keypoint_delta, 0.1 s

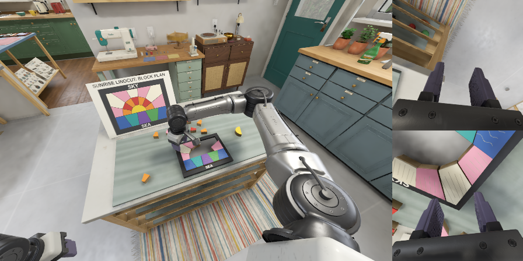R -78 513 384, 0 100 0, -47 0 -88, 50. L -378 506 -14, -1 100 0, -77 -1 -64, 42. Base. Head -60 47. Camera 1327, 0 74 68, 100 0 0

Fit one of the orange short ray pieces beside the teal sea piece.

R467493522491501499509501501 L500500500 B500500500 E501500
